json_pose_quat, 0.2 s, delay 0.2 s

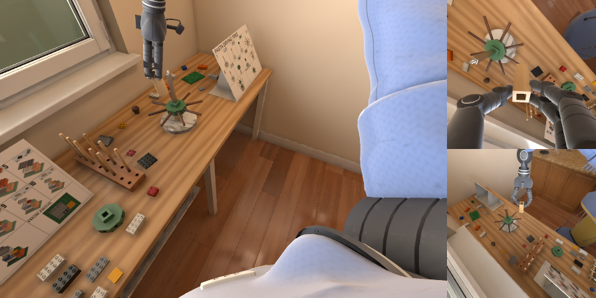R 801 -77 356, 8 24 -97, -97 25 -2, 26, tips 0 -25 176, 15 24 178, -15 23 178. Base. Camera 127 -35 688, 59 -26 -76, -40 -91 0
{"arm": {"position": [0.801, -0.077, 0.356], "rotation": [0.104, -0.607, 0.785, 0.070], "gripper": 0.026, "thumb": [0.000, -0.025, 0.176], "index": [0.015, 0.024, 0.178], "middle": [-0.015, 0.023, 0.178]}, "base": [0.000, 0.000, 0.000]}

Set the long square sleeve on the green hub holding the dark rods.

{"arm": {"position": [0.882, -0.115, 0.408], "rotation": [0.150, -0.444, 0.881, 0.066], "gripper": 0.011, "thumb": [0.000, -0.004, 0.167], "index": [0.015, 0.008, 0.172], "middle": [-0.015, 0.005, 0.172]}}
